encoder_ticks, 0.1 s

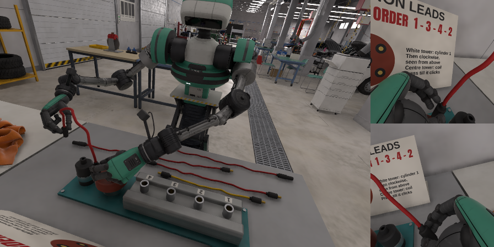R joints 14 44 5 93 69 -54 33, 574 -355 152, 28 68 -68, 92 -38 -1, 12, tips 17 33 124, 24 61 125, 10 60 125, -10 43 56, -22 42 51. L joints 65 3 -61 43 91 -28 23, 664 -135 128, -9 -83 -56, -99 11 0, 17, tips 20 -32 124, 26 -64 126, 8 -62 125, -10 -43 56, -22 -42 51. Torso joints 285. Base. Camera 988 176 523, -86 -19 -48, -28 95 11
2213,2552,2108,3109,2827,1436,2423,12,17,33,124,24,61,125,10,60,125,-10,43,56,-22,42,51,2790,2080,1349,2536,3079,1728,2311,17,20,-32,124,26,-64,126,8,-62,125,-10,-43,56,-22,-42,51,285,0,0,2048

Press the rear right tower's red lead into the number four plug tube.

2214,2552,2107,3108,2827,1436,2423,0,20,65,109,21,47,119,5,43,115,-11,43,56,-22,42,51,2803,2128,1342,2599,3059,1706,2367,24,18,-28,124,25,-68,125,7,-67,125,-10,-41,58,-21,-40,53,285,0,0,2048
